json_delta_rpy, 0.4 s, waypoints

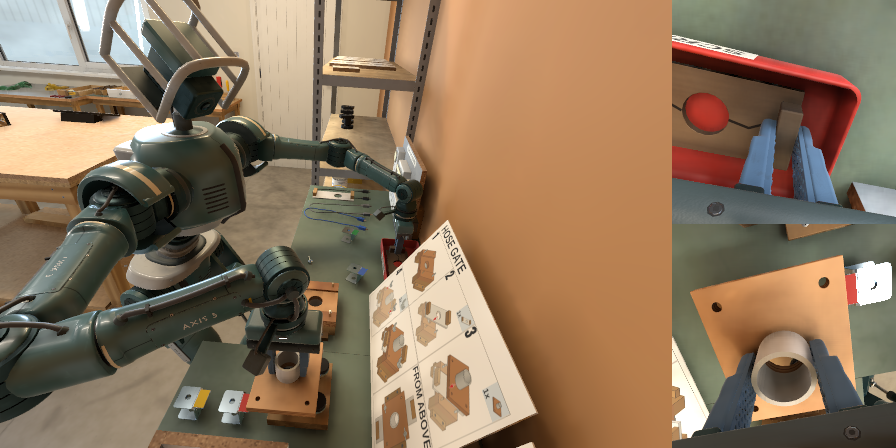R 414 -328 121, 1 1 -100, -98 -19 -1, 43. L 577 223 24, 0 0 -100, -18 98 0, 15. Base. Camera 543 -616 606, -18 83 -53, 97 25 6

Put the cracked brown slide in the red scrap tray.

{"right": {"position": {"x": 0.6, "y": 0.6, "z": 1.1}, "rotation": {"roll": 0.7, "pitch": 0.3, "yaw": -0.5}, "grip": 0.30}, "left": {"position": {"x": 0.0, "y": 0.0, "z": -2.0}, "rotation": {"roll": -0.1, "pitch": 0.1, "yaw": -0.1}, "grip": 0.25}, "base": {"forward": 0.3, "left": -0.5, "turn_left": 0.0}}
